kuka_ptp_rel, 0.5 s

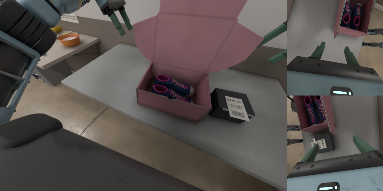R joints 130 28 -58 45 -83 110 -63, 649 -249 237, -1 47 -88, 100 -1 -2, 110. L joints 136 31 -73 44 -69 106 -67, 644 266 246, -1 -49 -87, -100 0 1, 62. Torso joints 332. Base. Camera 210 26 387, 59 22 -77, 34 -94 0

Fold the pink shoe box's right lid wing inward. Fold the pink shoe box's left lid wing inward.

R: PTP_REL {A1 0.45, A2 -0.78, A3 -0.12, A4 -1.92, A5 -0.18, A6 0.50, A7 -1.16}
L: PTP_REL {A1 0.03, A2 -0.58, A3 -0.07, A4 -1.11, A5 -0.21, A6 0.08, A7 -0.56}
